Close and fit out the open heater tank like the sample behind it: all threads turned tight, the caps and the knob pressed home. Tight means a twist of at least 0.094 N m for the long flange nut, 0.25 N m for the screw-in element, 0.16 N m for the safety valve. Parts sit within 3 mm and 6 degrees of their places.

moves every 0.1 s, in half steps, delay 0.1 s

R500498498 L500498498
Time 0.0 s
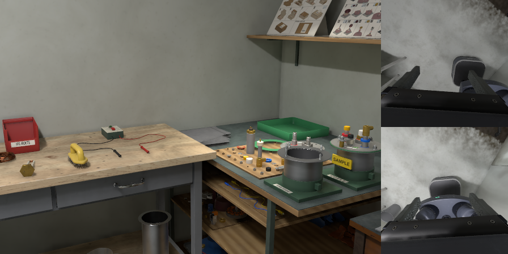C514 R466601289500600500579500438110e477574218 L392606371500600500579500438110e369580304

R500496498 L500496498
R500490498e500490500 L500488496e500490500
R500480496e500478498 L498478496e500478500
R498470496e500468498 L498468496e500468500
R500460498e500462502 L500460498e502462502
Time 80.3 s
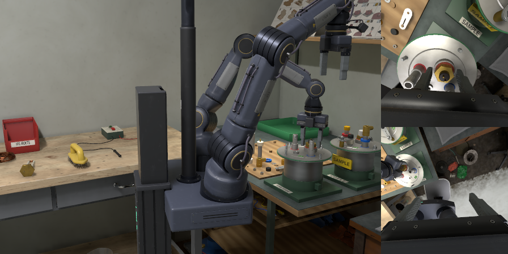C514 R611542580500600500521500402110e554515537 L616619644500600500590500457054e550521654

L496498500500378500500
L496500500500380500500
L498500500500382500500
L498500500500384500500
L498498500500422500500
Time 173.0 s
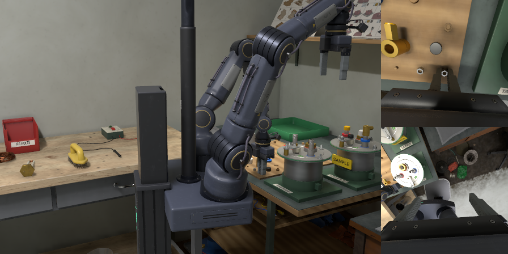C514 R611542580500600500521500402110e554515537 L574660675500600500547500412013e551526677

hold
hold
L498482498
L500460498
L502430498500496500500
L504408496500488500500
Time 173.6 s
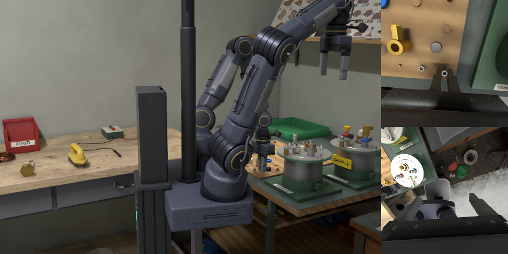C514 R611542580500600500521500402110e554515537 L574654675500600500547500412012e547524677

L513394491500476500500
L523388484500464502500
L536390477500446502500
L544396474500430500500
L549414470500422500500
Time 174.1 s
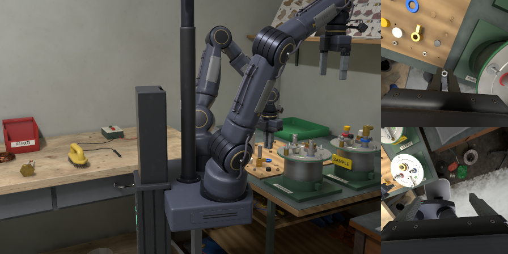C514 R611542580500600500521500402110e554515537 L580627671500600500573500432012e525514675

L553428468500418500500
L553448468500416500500
L553466468500416500500
L547490472500424500500
L540508475500436498500
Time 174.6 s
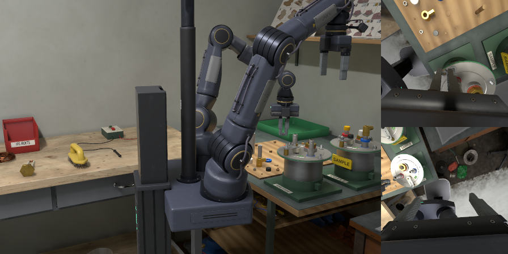C514 R611542580500600500521500402110e555515537 L594612663500600500600500500012e526513669

L523522484500460498500
L509526493500482498500
L500518500
L498508502
L498500500
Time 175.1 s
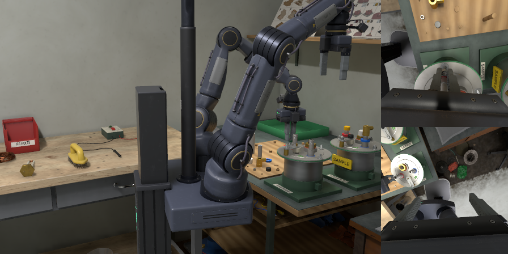C514 R611542580500600500521500402110e554515537 L599617660500600500597500525012e534514664

hold
hold
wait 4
L498502500
L498506500
L498508500
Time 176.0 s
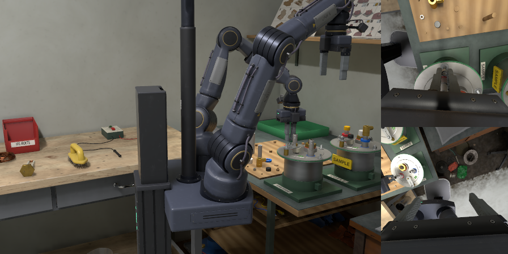C514 R611542580500600500521500402110e554515537 L599618660500600500597500525012e534515664

L498508500
L498508500
L498508500
L498508500
L498510500
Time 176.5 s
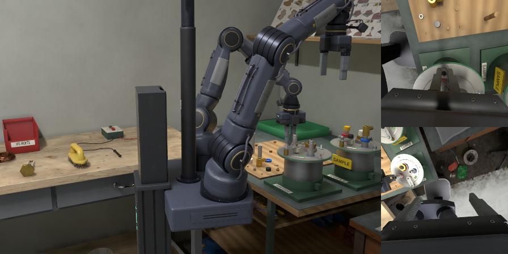C514 R611542580500600500521500402110e554515537 L599620660500600500597500525012e535515664

L498508500
L498506500
L498504500
hold
hold
L498504500500546500500
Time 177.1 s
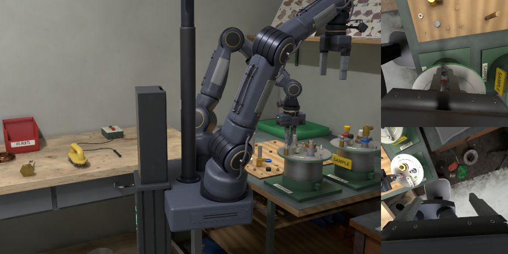C514 R611541580500600500521500402110e554515537 L599621660500600500597500525012e537515664

L498504500500594500500
L498504500500616500500
L498504500500620500500
L498502500500620500500
L498502500500620500500
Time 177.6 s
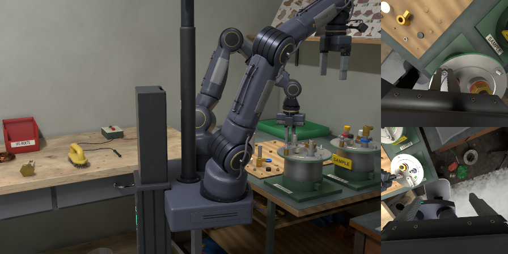C514 R611542580500600500521500402110e554515537 L599621660500600500588500453012e536516669

L500502500500620500500
L500502500500620500500
L500502500500620500500
L500502500500620500500
L500502500500620498500
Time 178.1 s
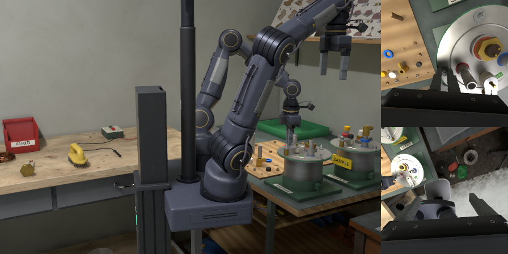C514 R611542580500600500521500402110e554515537 L599621660500600500501500400012e536518675

L500500500500618498500
L500500500500618500500
L500500500500618500500
L500500500500618498500
L500500498500620498500
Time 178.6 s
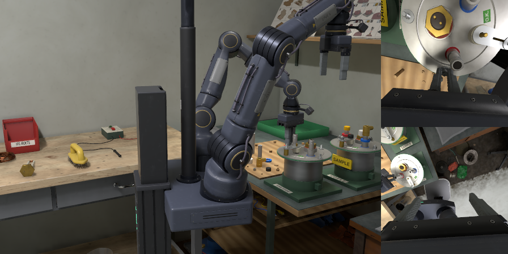C514 R611542580500600500521500402110e554515537 L599622660500600500413499450012e537520681

L500500498500616498500
L500500498500610500500
L498500498500570500500
L498498498500526498500
hold
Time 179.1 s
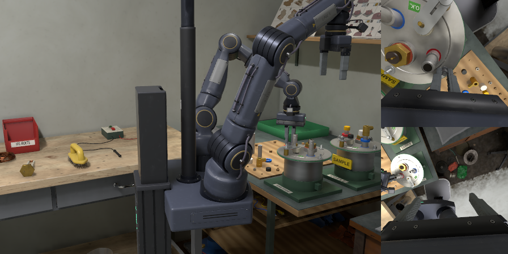C514 R611541580500600500521500402110e554515537 L599622660499600500409500541012e537523685

hold
L498498498498500500510
L498498498498500500509
hold
hold
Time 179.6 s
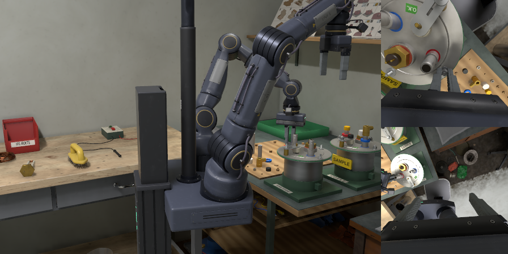C514 R611541580500600500521500402110e554515537 L599622660500600500410500543012e537523686

hold
hold
L498500502500492500500
L498500502500454500500
L498498500500412500500
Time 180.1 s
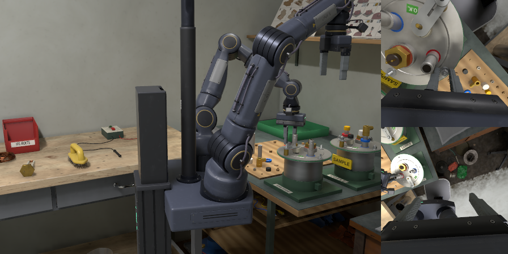C514 R611541580500600500521500402110e554515537 L599622660500600499409500541021e537523686

L498498498500390500500
L500498498500386500500
L498498500500384500500
L498498500500386500500
L498500500500384500500
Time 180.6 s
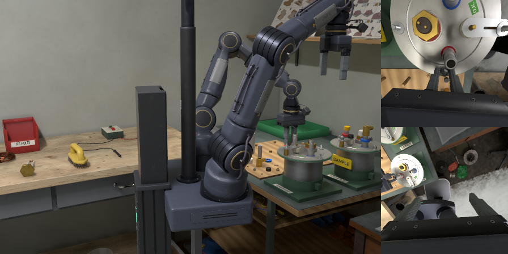C514 R611542580500600500521500402110e554515537 L599621660500600499412500452021e536520681

L498500500500382500500
L498498500500386500500
L498498500500384500500
L498498500500384500500
L498498500500384500500
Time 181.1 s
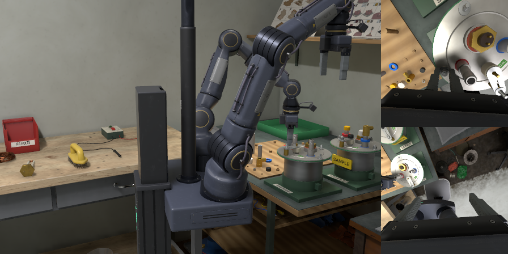C514 R611542580500600500521500402110e554515537 L599621660501600500498500400021e536518675

L498498500500386500500
L498500500500386500500
L498500498500386500500
L498498500500382500500
L498498500500384500500
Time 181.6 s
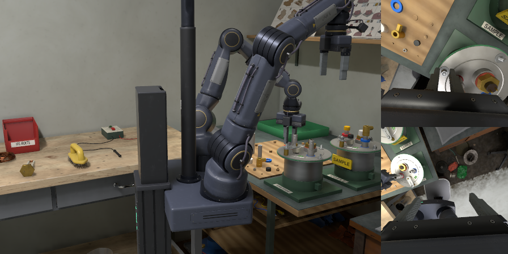C514 R611542580500600500521500402110e554515537 L599622660500600500586500448021e536516669

L498498500500384500500
L498498500500384500500
L498498500500384498500
L498498500500386498500
L498500500500386500500
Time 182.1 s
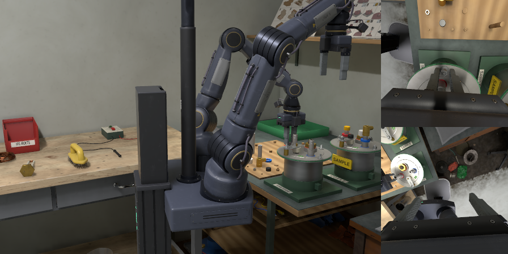C514 R611542580500600500521500402110e554515537 L599621660500600500587500549021e537515662

L498500500500384500500
L498498500500390500500e506500450
L496498500500424500500e506500450
L498498498500460500500
L498500500500478500500e504502476
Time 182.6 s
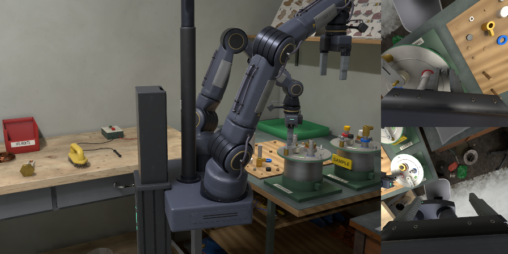C514 R611542580500600500521500402110e554515537 L599621660500600500512500599021e538515651

L498500502500482500500
L498498500500482500500e504502476
L498498500500482500500
hold
hold
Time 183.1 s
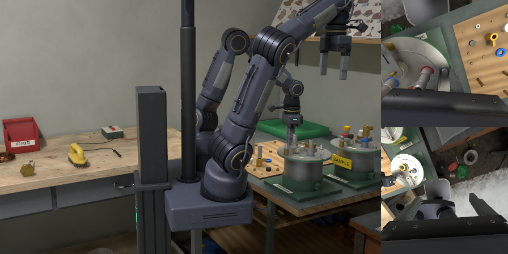C514 R611542580500600500521500402110e554514537 L599621660499600500493500600021e539515645

hold
L498500500500500500479
hold
L498498500
hold
hold
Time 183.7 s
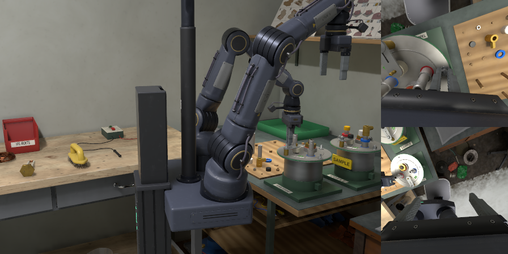C514 R611542580500600500521500402110e554514537 L599621660499600500492500600013e539515645

hold
L498498500500524498500e501502490
L498498500500568498500
L498498500500602500500
L498498500500614500500
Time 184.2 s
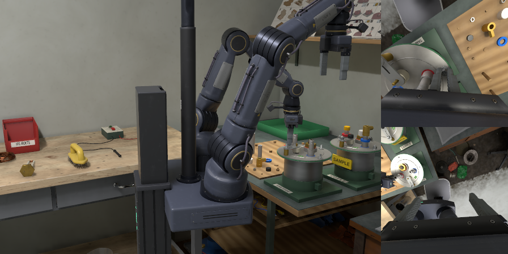C514 R611542580500600500521500402110e554515537 L599621660500600500524500597012e539515645

L498498500500614500500
L498498500500616500500
L498498500500616500500
L498498500500614500500
L498498500500614500500
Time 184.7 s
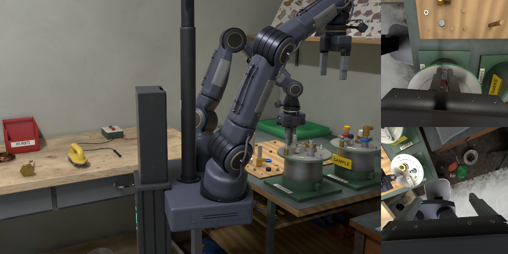C514 R611542580500600500521500402110e554515537 L599621660500600501596500528012e537515656

L500498500500614500500
L500498500500616500500
L500498500500614500500
L500498500500614500500
L500498500500616500500
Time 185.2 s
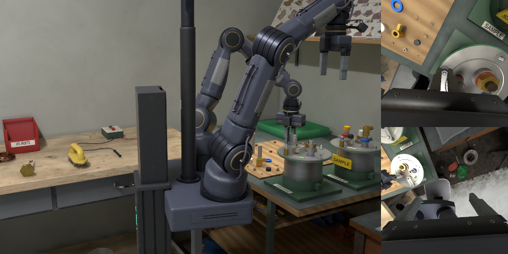C514 R611542580500600500521500402110e554515537 L599622660500600500573500432012e537516665

L500498500500616500500
L500498500500616500500
L500498500500614500500
L500498500500616500500
L500498500500616500500
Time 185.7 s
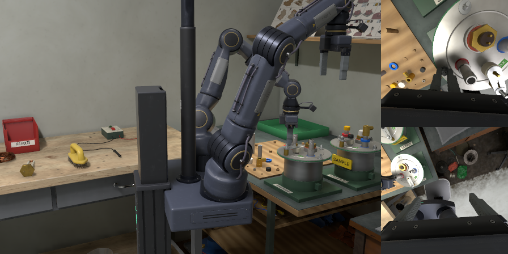C514 R611542580500600500521500402110e554515537 L599622660500600500477500403012e536517672

L500498498500616500500
L500498498500614500500
L500498498498612500500
L500498498498616500500
L500498498500616500500
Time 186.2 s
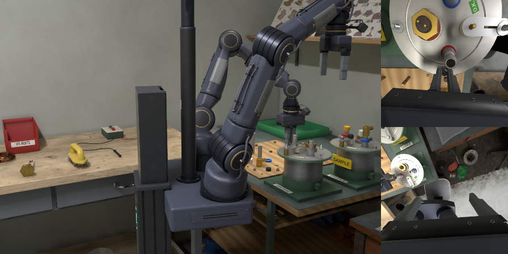C514 R611542580500600500521500402110e554515537 L599622660500600500404500470012e536519678

L500498498500616500500
L498498498500612500500
L498498498500616500500
L498498498500614500500
L498498498498590500500
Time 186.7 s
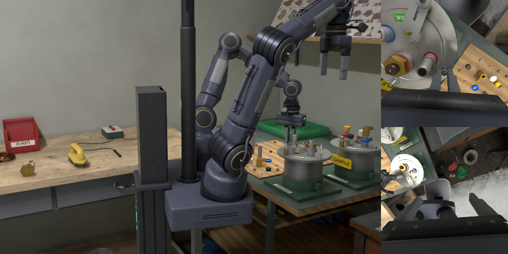C514 R611542580500600500521500402110e554515537 L599622660499600500427499568012e537522683

L498498498498546500500
hold
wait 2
L498498498500500500510
L498498498500500500509
hold
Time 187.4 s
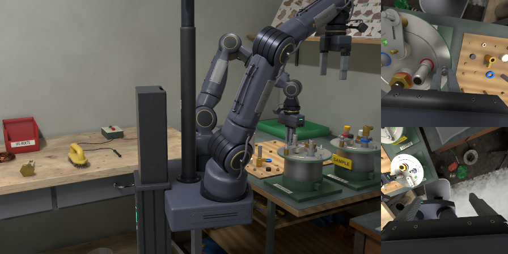C514 R611542580500600500521500402110e554515537 L599622660499600500451500587012e537523685

hold
hold
hold
L498500502500474500500
L498500500500428500500
